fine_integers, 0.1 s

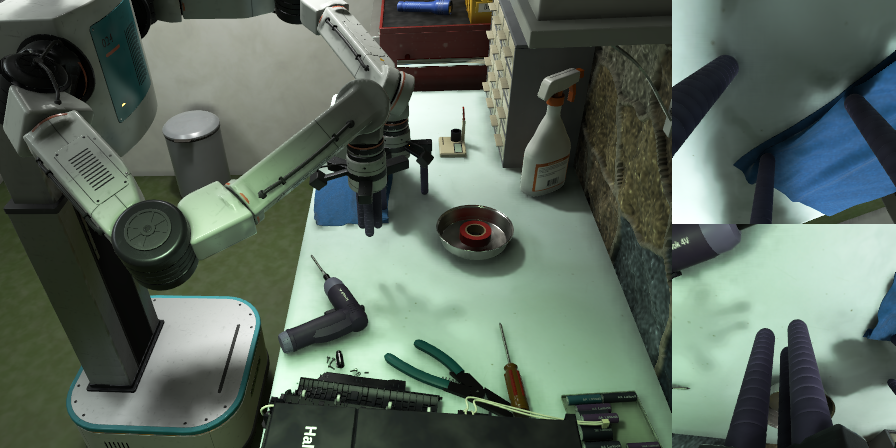R 620 -220 103, 1 0 -100, -87 50 -1, 16. L 667 19 15, 4 0 -100, -50 -86 -1, 104. Camera 690 -1130 808, -12 79 -61, 99 9 -7
61994,-22016,10266,-15712,27158,-61,1623,66689,1918,1504,-30277,8153,-567,10445

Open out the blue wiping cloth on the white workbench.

62029,-21991,10219,-15714,27158,-43,1623,69495,1936,1193,-30193,8095,-744,10432
